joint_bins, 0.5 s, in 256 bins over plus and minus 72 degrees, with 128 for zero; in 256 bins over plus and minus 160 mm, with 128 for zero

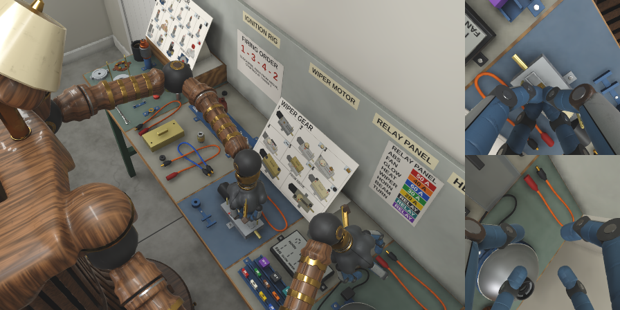R joints 85 69 -80 118 45 -88 112, 667 -583 219, 50 -29 -82, -4 -95 31, 70, tips 0 -44 178, 45 0 179, 0 45 179, -45 0 179. L joints 2 83 -95 99 -97 85 -78, 515 -204 118, -1 -2 -100, -100 -8 1, 1, tips 0 10 178, 10 0 178, 0 -11 178, -11 0 178. Torso joints 373. Base. Camera 76 -760 1338, 35 51 -78, 81 -58 -1

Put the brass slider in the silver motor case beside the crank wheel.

128 128 128 128 128 128 128 91 128 128 128 128 128 128 128 128 128 128 128 128 128 123 124 122 123 124 124 0 128 128 128 128 128 128 128 128 128 128 128 128 129 128 128 128
